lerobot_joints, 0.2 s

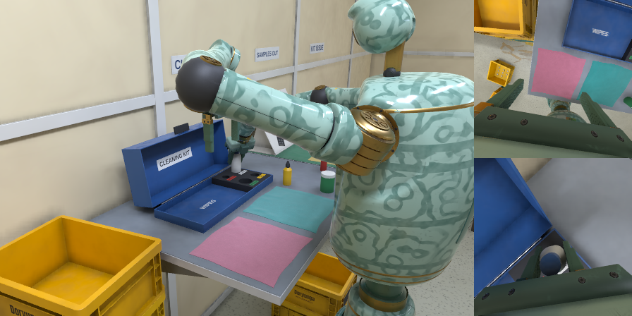R joints 90 29 -107 59 -130 70 -128, 669 -300 74, 39 -22 -89, -49 -87 0, 39. L joints 122 41 -98 110 -104 112 -149, 413 166 311, 0 0 -100, 0 -100 0, 110. Torso joints 384. Base. Camera -111 943 587, 50 -80 -32, -85 -53 0
{"right_j1.pos": 89.9, "right_j2.pos": 28.7, "right_j3.pos": -106.9, "right_j4.pos": 59.4, "right_j5.pos": -129.9, "right_j6.pos": 70.2, "right_j7.pos": -128.4, "right_grip.pos": 35, "left_j1.pos": 122.3, "left_j2.pos": 40.5, "left_j3.pos": -98.5, "left_j4.pos": 109.7, "left_j5.pos": -104.2, "left_j6.pos": 112.5, "left_j7.pos": -148.6, "left_grip.pos": 100, "t1.pos": 383.7, "forward.pos": 0.0, "left.pos": 0.0, "turn_left.pos": 0.0}

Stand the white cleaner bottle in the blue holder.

{"right_j1.pos": 88.2, "right_j2.pos": 28.0, "right_j3.pos": -106.8, "right_j4.pos": 57.9, "right_j5.pos": -130.1, "right_j6.pos": 68.5, "right_j7.pos": -127.8, "right_grip.pos": 26, "left_j1.pos": 122.3, "left_j2.pos": 40.6, "left_j3.pos": -98.5, "left_j4.pos": 109.8, "left_j5.pos": -104.2, "left_j6.pos": 112.5, "left_j7.pos": -148.6, "left_grip.pos": 100, "t1.pos": 383.7, "forward.pos": 0.0, "left.pos": -0.1, "turn_left.pos": 0.0}
